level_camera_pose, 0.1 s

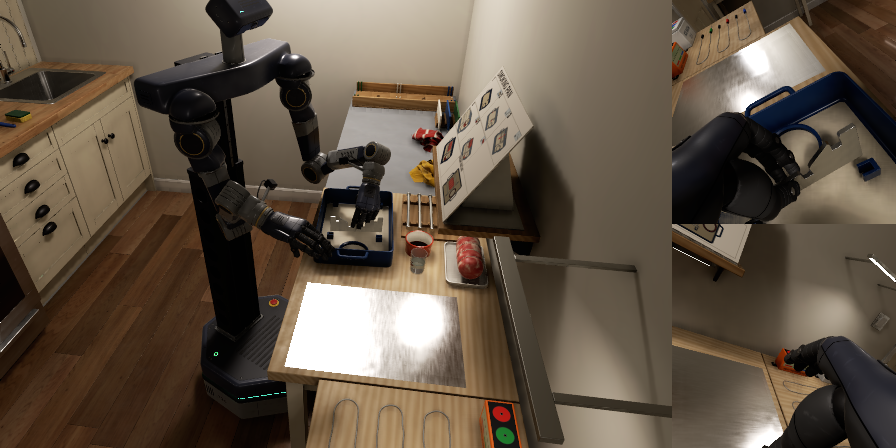R -52 739 933, 51 85 -9, 73 -49 -47, 96, tips 15 -12 123, 21 106 124, 4 106 125, -13 107 122, -28 104 102. L 74 886 1265, -21 98 0, 6 1 100, 0, tips 15 -37 124, 24 -53 124, 5 -52 125, -10 -42 56, -22 -42 51. Base. Camera 961, 1 57 82, 100 -1 0
R487685483551585491573451453096t500500500i500500500m500500500r500500500l500500500 L518722566479598500506501600000t500500500i500500500m500500500r500500500l500500500 B500500500

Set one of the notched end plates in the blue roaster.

L518724566479598500506502600000t501487495i499504498m500508496l501501501
